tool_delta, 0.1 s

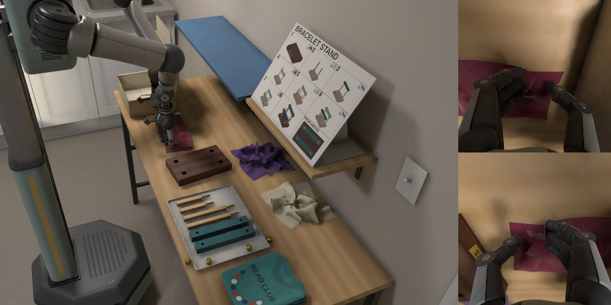R -221 1086 1462, 2 100 -1, -36 1 93, 38, tips 0 -28 145, 23 27 147, 0 27 147, -23 27 146. L -279 1088 1637, 0 100 0, -34 0 94, 38, tips 0 29 145, 23 -27 147, 0 -27 147, -23 -27 146. Base. Camera 1113, 2 61 79, 100 -3 0

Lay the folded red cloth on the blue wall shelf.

R499500499500500500501t500500500i500500500m500500500r500500500 L501500499500500500501t500501500i500500500m500499500r500499500 B500500500
